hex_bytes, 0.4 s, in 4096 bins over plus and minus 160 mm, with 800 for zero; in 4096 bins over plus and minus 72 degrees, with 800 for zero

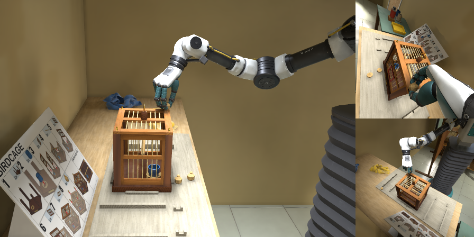R -19 377 1164, 0 100 0, -65 0 -76, 16, tips 14 33 124, 25 64 125, 6 64 125, -11 42 56, -22 42 51. Base. Camera 621, 2 34 94, 100 -5 0

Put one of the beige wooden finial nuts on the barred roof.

8228027FD80A7FEC59FD680C7BA82B8018168107F7816813800800800800800800800800800
